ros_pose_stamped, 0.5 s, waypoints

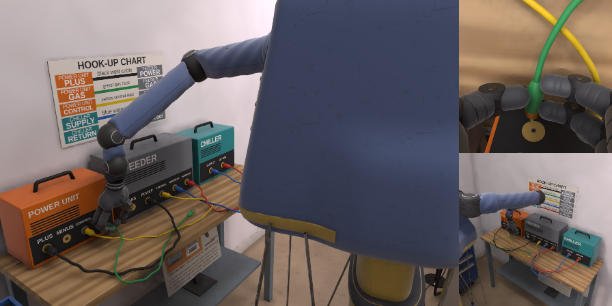R 768 -138 50, 24 -5 -97, 24 97 0, 9, tips 0 -17 159, 15 14 161, -15 14 161. Base. Camera -77 784 719, 36 -88 -31, -93 -38 -1
pose: {position: {x: 0.7679, y: -0.1382, z: 0.0498}, orientation: {x: 0.121, y: 0.985, z: -0.012, w: 0.121}}
gripper: {position: 0.0086}
thumb: {thumb_x: 0.0000, thumb_y: -0.0172, thumb_z: 0.1590}
index: {index_x: 0.0152, index_y: 0.0135, index_z: 0.1607}
middle: {middle_x: -0.0152, middle_y: 0.0142, middle_z: 0.1614}
base: {forward: 0.0000, left: 0.0000, turn_left: 0.000}

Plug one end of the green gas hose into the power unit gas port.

pose: {position: {x: 0.7777, y: -0.1384, z: 0.0521}, orientation: {x: 0.099, y: 0.988, z: -0.012, w: 0.115}}
gripper: {position: 0.0000}
thumb: {thumb_x: 0.0000, thumb_y: -0.0061, thumb_z: 0.1529}
index: {index_x: 0.0152, index_y: 0.0044, index_z: 0.1564}
middle: {middle_x: -0.0152, middle_y: 0.0034, middle_z: 0.1560}
